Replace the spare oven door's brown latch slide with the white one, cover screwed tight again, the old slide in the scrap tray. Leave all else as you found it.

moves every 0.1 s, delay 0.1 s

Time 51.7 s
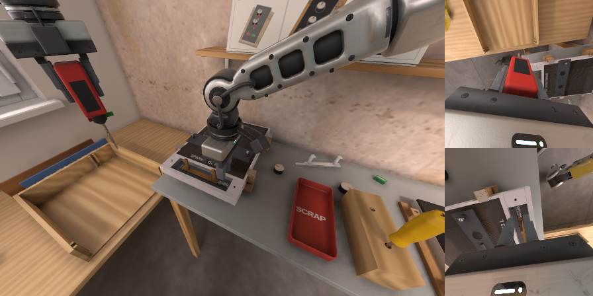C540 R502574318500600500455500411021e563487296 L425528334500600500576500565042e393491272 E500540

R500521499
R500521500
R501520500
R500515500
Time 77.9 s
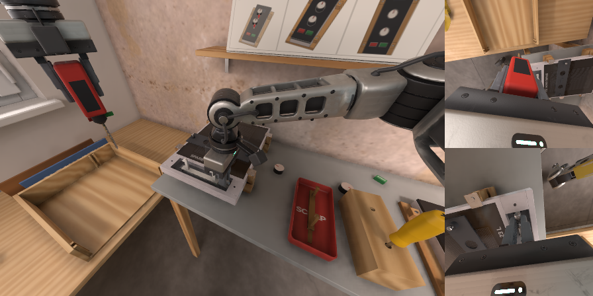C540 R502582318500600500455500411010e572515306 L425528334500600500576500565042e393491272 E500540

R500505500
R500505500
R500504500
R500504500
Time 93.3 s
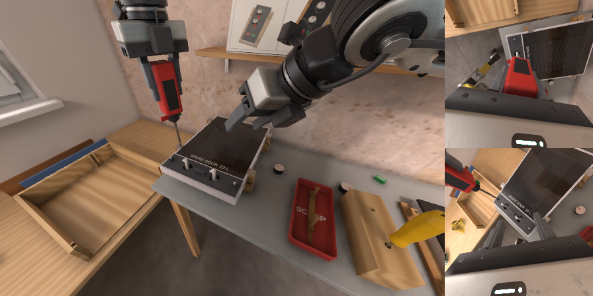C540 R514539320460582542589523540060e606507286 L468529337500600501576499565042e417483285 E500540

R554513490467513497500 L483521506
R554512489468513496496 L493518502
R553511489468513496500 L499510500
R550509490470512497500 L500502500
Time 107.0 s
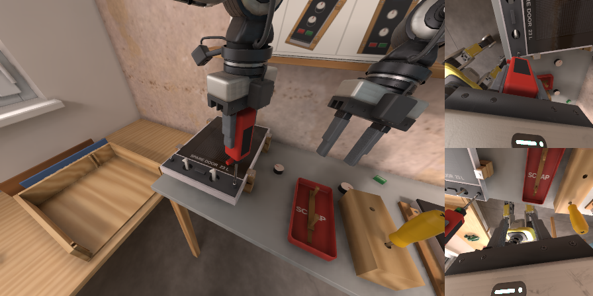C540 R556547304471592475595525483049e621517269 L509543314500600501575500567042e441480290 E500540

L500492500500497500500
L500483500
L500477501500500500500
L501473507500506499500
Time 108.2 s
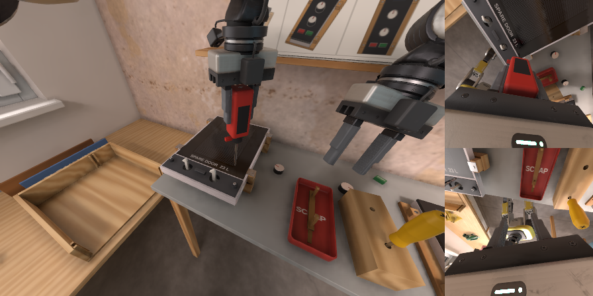C540 R556547300471592474595525483049e623517267 L509538327500600500593500537042e444485294 E500540

hold
B500500499
B500500494
B500500483
B500500471
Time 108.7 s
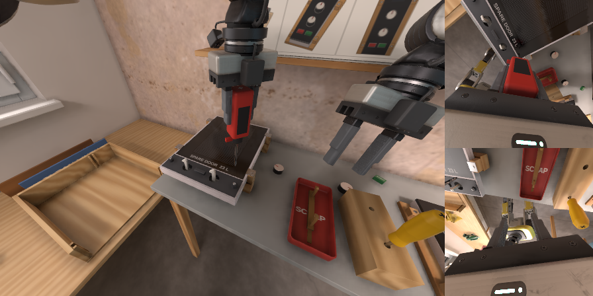C540 R556547300471592474595525483049e623517266 L510538327500600500593500538042e445485294 E500540

B500500459
L501499500 B500500449
R501500499 B500500440
L501499499 B500500433
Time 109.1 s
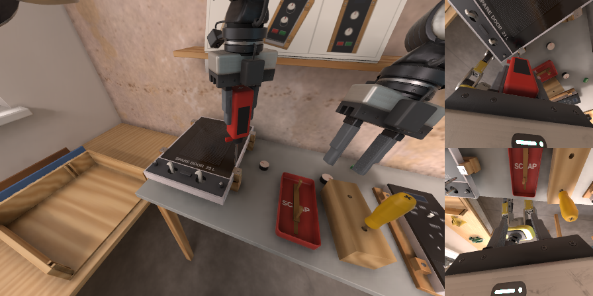C540 R556547300471592474595525483049e623517266 L510538327500600500593499538042e445485294 E500540

L501499499 B500500427
B500500423
B500500422
B500500423
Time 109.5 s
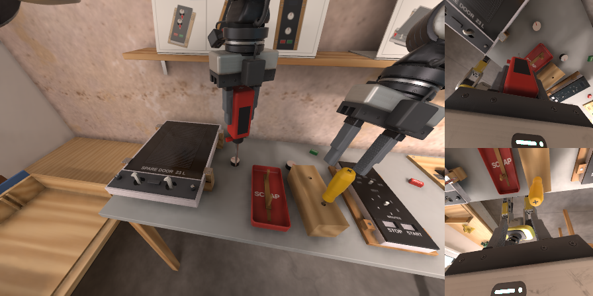C540 R556547299471592474595525483049e623518266 L510538326500600500593500538042e445485294 E500540

B500500426
B500500430
B500500436
B500500444
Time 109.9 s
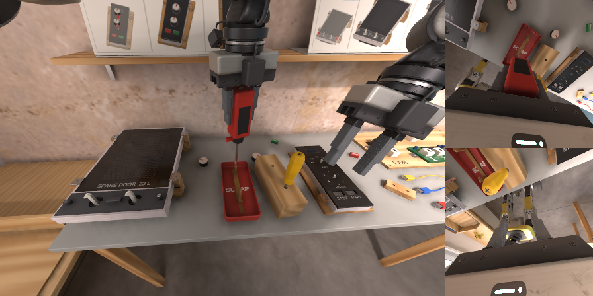C540 R556548300471592475595525483049e623518266 L510538327500600500593500538042e445485294 E500540

B500500454
R499500500 L499499500 B500500465
B500500476
B500500488
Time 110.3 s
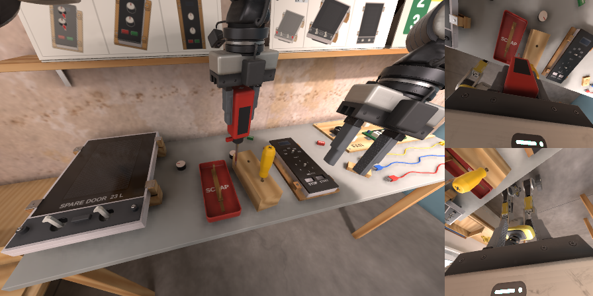C540 R556548300471592475595526483049e623518266 L510538326500600500593500538042e445485294 E500540

R499500500 L499499500
hold
L499499500
hold
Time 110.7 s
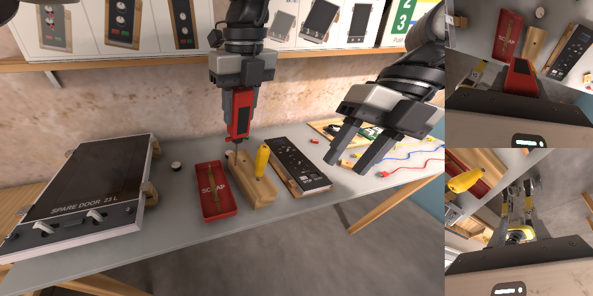C540 R556548300471592474595525483049e623517266 L510538327500600500593499538042e445485294 E500540

hold
R505499508502500497500 L505503507
R510498517505501494500 L510507516
R517497528508502491500 L516512526
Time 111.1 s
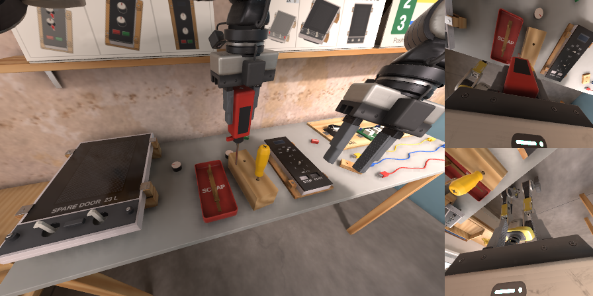C540 R557547301473593475596524484049e623517267 L510539328501600500593499538042e445486295 E500540

R522497535511502487500 L519513531
R523496538512501486500 L516512526
R523496537512501486500 L511508518
R518496529509502489500 L506504510
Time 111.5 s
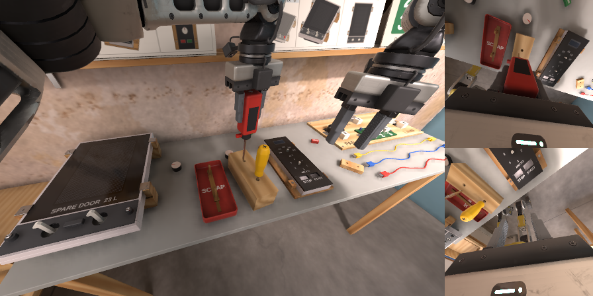C540 R566546317491599492598508484049e620515271 L518545340500600500593500537042e457493298 E500540

R512497520507501493500
R507498510504500496500e498495501 L500499500500499500500
hold
R500500500
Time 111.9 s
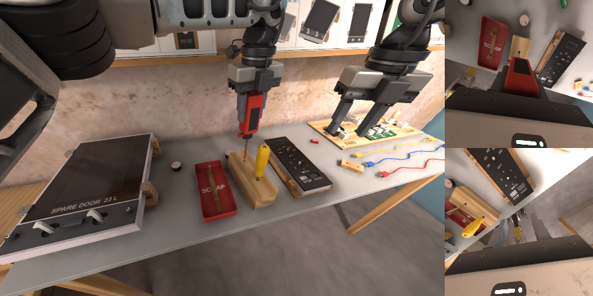C540 R571545324500600500599500483049e618513274 L519546341500600500592500538042e460495299 E500540

hold
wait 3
L500500500
L501502500500501501500
L501504501
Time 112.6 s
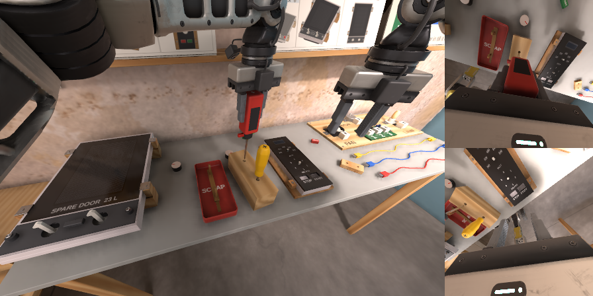C540 R571545324500600500599500483049e618512274 L519546341500600500592500538042e460495299 E500540

L501504500
L501504500
L501504500
L500505500
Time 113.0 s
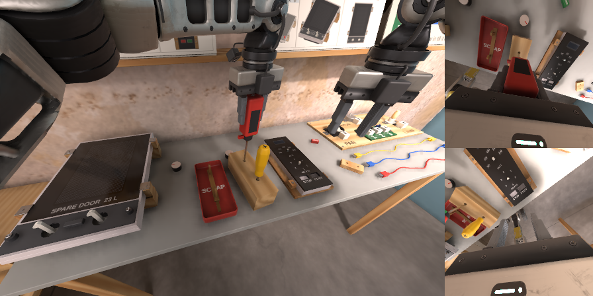C540 R571545324500600500599500483049e618512274 L519548342499600500593501538042e461496299 E500540

L500505499
L500503500
hold
hold
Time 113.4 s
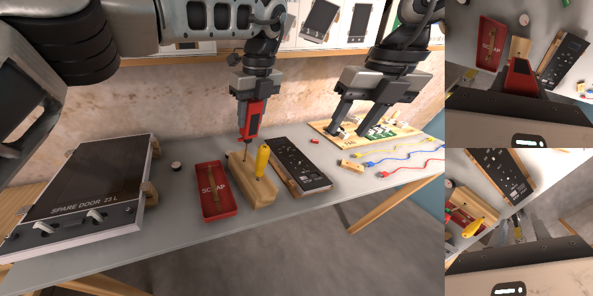C540 R571545324500600500599500483049e618513274 L519550342499600500593500538042e461497300 E500540

hold
L500508499
L500517499
L500522499
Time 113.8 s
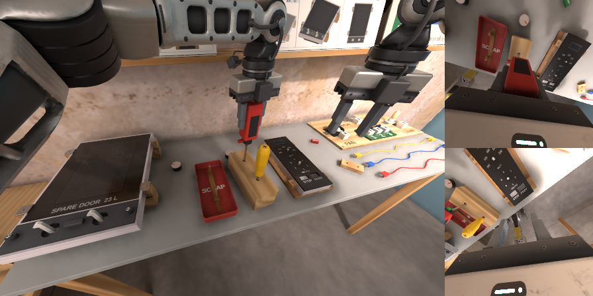C540 R571545324500600500599500483049e618512274 L519553342499600501593501537042e460498300 E500540

L499522500499500499500
L500521499
L500519499500500500520e499505502
L500511499500500500500e501500500
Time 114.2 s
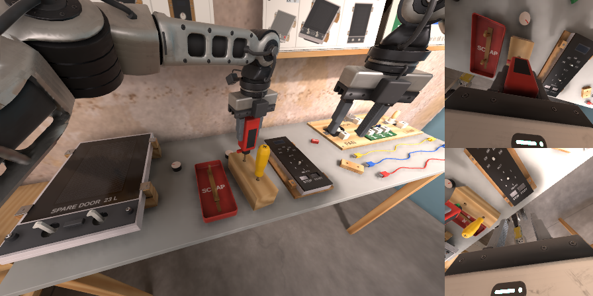C540 R571545324500600500599500483049e618512274 L519562342500600500593500537042e459501302 E500540

hold
L500500500
hold
hold
hold
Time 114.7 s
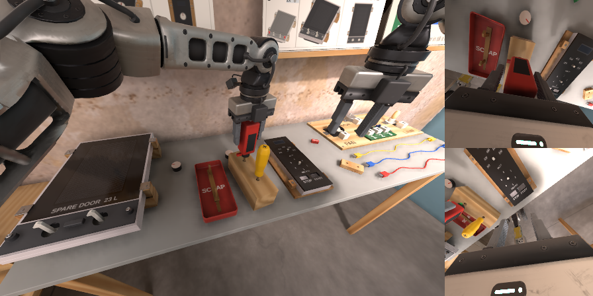C540 R571545324500600500599500483049e618512274 L519564342500600500593500537062e459501302 E500540

L500490500
L500477500
L500463500
L500454499
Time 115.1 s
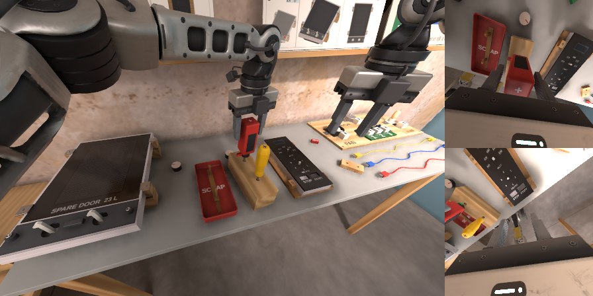C540 R571545324500600500599500483049e618513274 L519558342500600500593500537062e459500301 E500540

L498450497
L495453491
L487467478
L480483466
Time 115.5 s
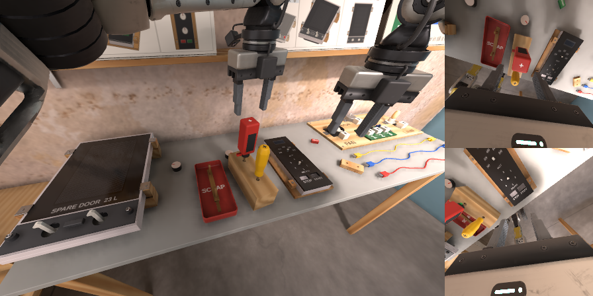C540 R571545324500600500599500483049e618513274 L518537339500600501593500537062e460492297 E500540

L480492468
L485496477e477487493
L493499488
hold
